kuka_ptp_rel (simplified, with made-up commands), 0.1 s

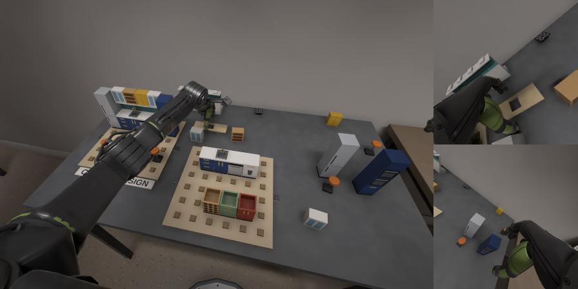R joints 106 81 -84 110 -98 77 -150, 461 -391 298, 1 1 -100, 100 0 1, 74, tips 15 2 124, 24 91 126, 7 91 125, -10 40 66, -21 39 59. L joints 63 14 -47 46 32 -60 24, 710 181 49, -1 1 -100, -100 -1 0, 75, tips 15 -2 124, 24 -92 126, 6 -92 125, -10 -40 66, -22 -39 60. Torso joints 461. Base. Head 12 47. Camera 102 15 579, 66 14 -73, 21 -98 0

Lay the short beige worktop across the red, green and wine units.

R: PTP_REL {A1 -0.01, A2 -0.03, A3 0.02, A4 0.16, A5 -0.04, A6 0.03, A7 0.18}
R: GRIP(74.4)
L: GRIP(74.9)
